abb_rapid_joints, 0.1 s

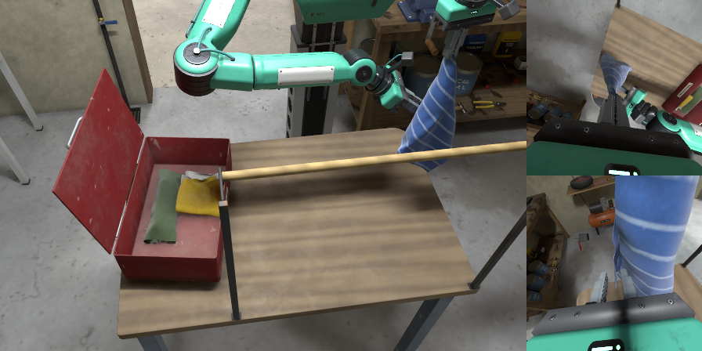R joints 76 30 -95 120 -121 32 18, 462 104 309, 13 81 -58, 99 -15 0, 25. L joints 108 34 -86 109 108 -98 85, 507 109 501, 0 0 -100, 15 -99 0, 2. Torso joints 809. Base. Camera 1270 -420 1091, -63 10 -77, 16 99 0
T_ROB_R: MoveAbsJ [76.2,30.1,-94.7,119.6,-121.0,32.3,17.9], vmax, fine, tool0;
T_ROB_R: g_MoveTo 24.6;
T_ROB_L: MoveAbsJ [107.7,34.3,-86.3,108.9,107.9,-98.0,84.9], vmax, fine, tool0;
T_ROB_L: g_MoveTo 1.8;
Set_torso [808.8];
Set_base [0.0,0.0,0.0];

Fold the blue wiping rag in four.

T_ROB_R: MoveAbsJ [75.4,29.1,-94.5,118.7,-122.0,32.5,18.3], vmax, fine, tool0;
T_ROB_L: g_MoveTo 2.7;
